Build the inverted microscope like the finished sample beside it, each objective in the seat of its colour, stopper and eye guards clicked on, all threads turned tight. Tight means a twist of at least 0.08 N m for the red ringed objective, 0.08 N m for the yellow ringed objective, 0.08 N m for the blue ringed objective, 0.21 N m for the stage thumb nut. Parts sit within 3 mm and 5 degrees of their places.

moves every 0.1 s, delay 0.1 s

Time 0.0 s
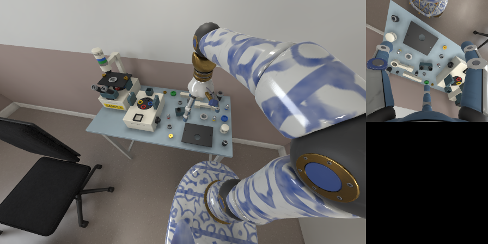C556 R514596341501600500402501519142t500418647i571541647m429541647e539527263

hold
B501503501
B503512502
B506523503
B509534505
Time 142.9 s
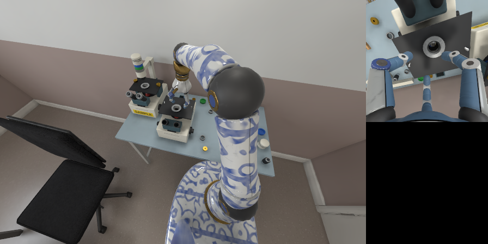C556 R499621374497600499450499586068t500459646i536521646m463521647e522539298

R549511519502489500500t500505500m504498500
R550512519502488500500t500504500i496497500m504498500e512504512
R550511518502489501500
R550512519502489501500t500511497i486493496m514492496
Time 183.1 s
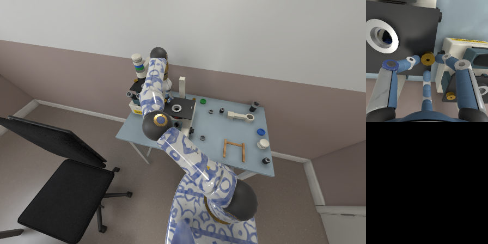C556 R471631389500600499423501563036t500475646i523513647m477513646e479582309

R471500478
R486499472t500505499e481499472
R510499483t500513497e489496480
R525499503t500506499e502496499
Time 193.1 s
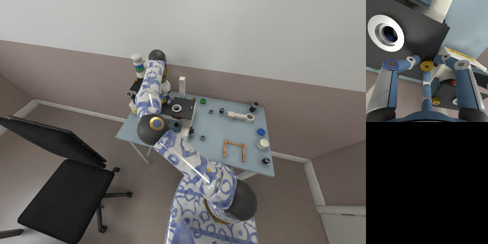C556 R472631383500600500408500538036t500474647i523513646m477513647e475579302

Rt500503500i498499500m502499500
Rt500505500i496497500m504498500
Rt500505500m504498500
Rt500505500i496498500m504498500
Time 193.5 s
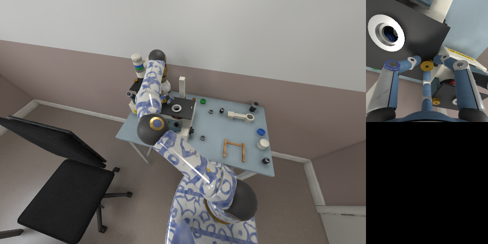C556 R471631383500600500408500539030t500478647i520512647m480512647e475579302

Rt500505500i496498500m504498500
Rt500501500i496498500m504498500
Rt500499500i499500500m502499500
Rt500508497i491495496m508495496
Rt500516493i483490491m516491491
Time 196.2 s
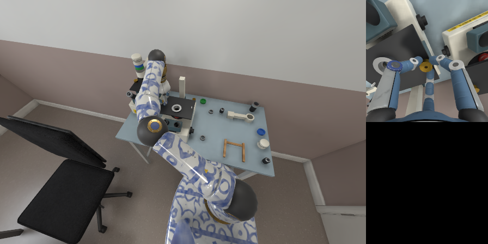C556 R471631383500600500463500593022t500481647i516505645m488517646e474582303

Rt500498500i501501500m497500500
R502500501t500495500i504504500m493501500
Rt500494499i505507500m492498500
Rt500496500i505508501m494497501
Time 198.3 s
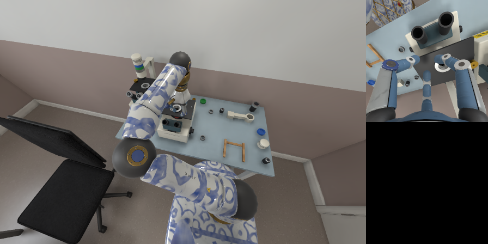C556 R497619353499600501461499592036t500474647i523513646m477513646e470568277

R534495461
R532495464
R527496470
R521497476
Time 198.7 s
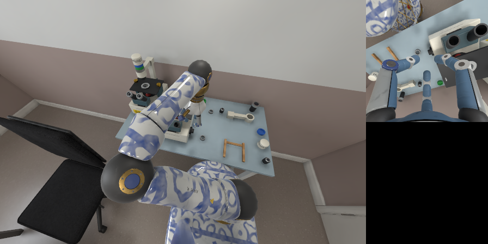C556 R512617336499600500460499592036t500474647i523513646m477513646e471564266

R514497483
R509498490500500499500
R504499496
hold
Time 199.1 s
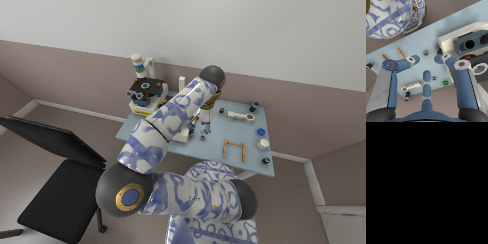C556 R518616328499600501460499592036t500474647i523513646m477513646e471563262

hold
hold
R501501503501499500500
R500503511503497500500
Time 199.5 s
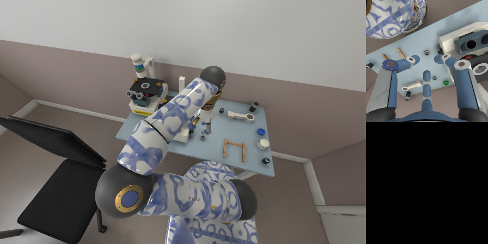C556 R519616328500600501460499592036t500474647i523513646m477513646e471563262

R499506522507494500500
R498508535511490499500
R498510546515487499500e499502513
R498510556520485498500e499504516
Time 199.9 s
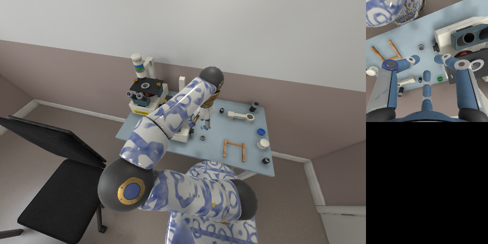C556 R518619341500599512450489586036t500474647i523513646m477513646e472563267

R499509564523485496500e500503516
R500507570526486494500
R503505575529488493500
R509502575530491490500e504502522
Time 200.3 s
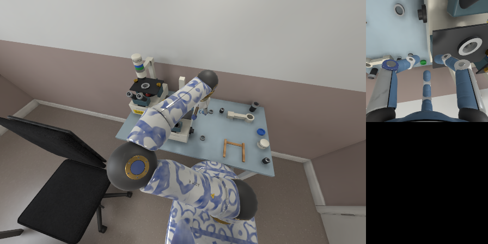C556 R518623366500592540433470568036t500474647i523513646m477513646e472564274

R518499570529496487500e506501522
R527498562528502484500e506502523
R538501550524509482500e507503524
R549507533518516481500e508504525
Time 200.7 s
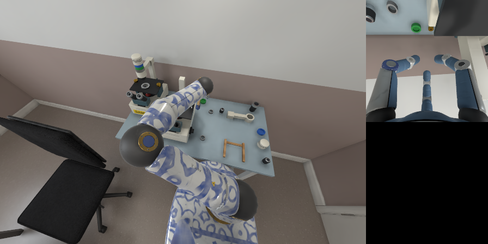C556 R528623401514564576421461548036t500474647i523513646m477513646e476565288

R557516514511523483500e511504526
R563526500506533494500e518501531
R563533493507543513500e531493538
R555535489510548528500e544485539
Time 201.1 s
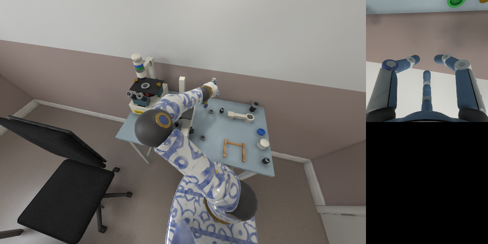C556 R554630406553549570440463571036t500474647i523513646m477513646e485564302

R541535484511549535500
R524533480509547536500
R508527480506544536500
R493519482503540536500
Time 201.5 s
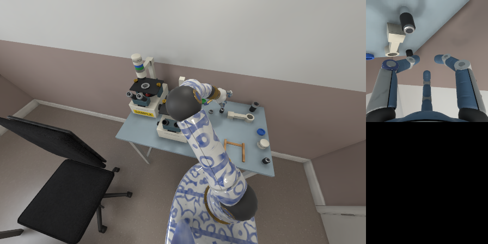C556 R570646398561571535525441577036t500474647i523513646m477513646e506557314

R482510487502535535500
R475501491501530533500
R472493495500525530500e537488500
R473487499499519526500e533490499
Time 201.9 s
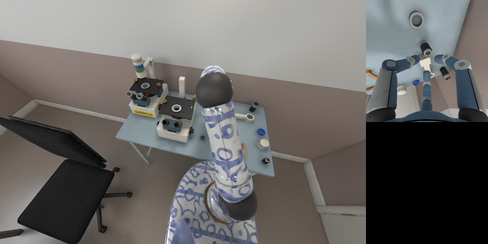C556 R562651392535593514578463550036t500474647i523513646m477513646e519552315

R477484501499514522500e525492498
R482485501500510517500e518494498
R488489501500507511500e512497498
R494494501500503506500e507499500
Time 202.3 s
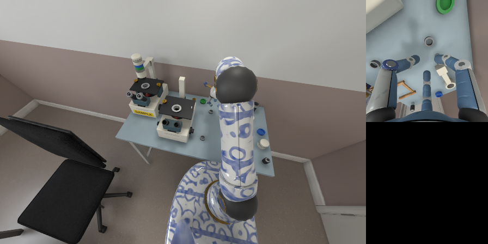C556 R551645392506599509595492530036t500474647i523513646m477513646e530548314

hold
R500500500500500501500
hold
hold
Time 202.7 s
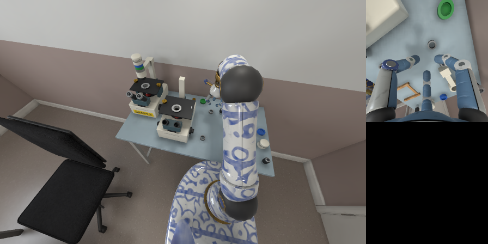C556 R549643392500600509596498527036t500474647i523513646m477513646e532548314

R500502504499495499500
R499506509499490499500t500497500i502502500m498502500
R497511517499482499500
R496514523499474499500
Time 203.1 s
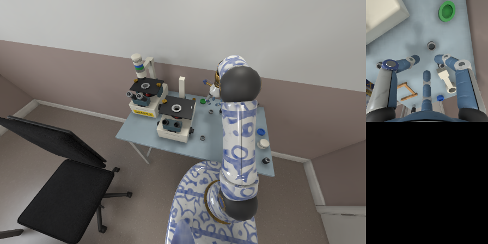C556 R548645394500600508594497534037t500473647i523513646m477513646e532549316

R495516528499470498500
R495517529498469498500
R495518529498468499500
R495518529499468499500
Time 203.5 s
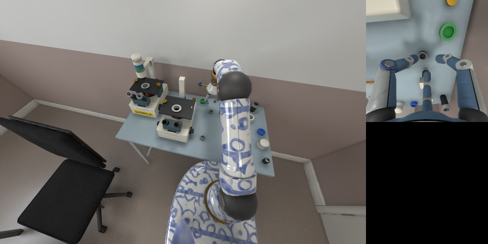C556 R546651405500600504571497570042t500471647i525515646m475515646e535561327

R495517529499469499500
R495516527499470499500
R496514523499475500500
R497510519500480500500
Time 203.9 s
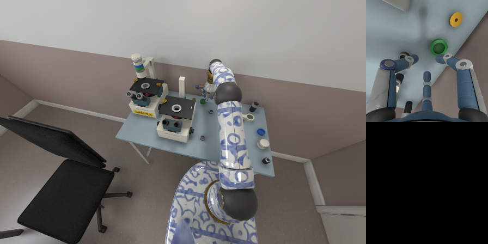C556 R544659417500600501530499595042t500471647i525515646m475515646e539580337

R498507513500486500500
R498504508500492500500
hold
hold
